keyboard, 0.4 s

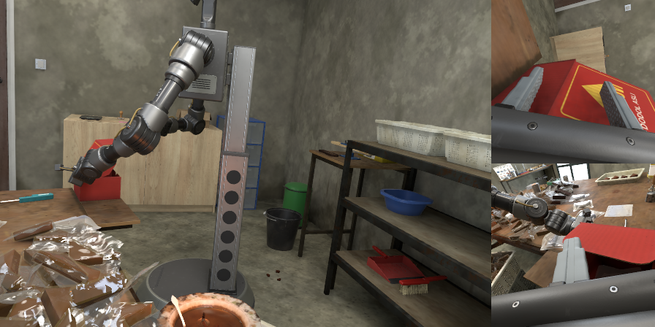R -502 261 1650, -40 17 -90, -92 0 40, 0. L -657 404 1539, -51 21 83, 27 -88 38, 76. Base. Camera 522, 2 19 98, 99 -10 0

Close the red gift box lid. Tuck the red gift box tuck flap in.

R> a5 f27 s3 L> d6 f4 w9 k2 e1 j4
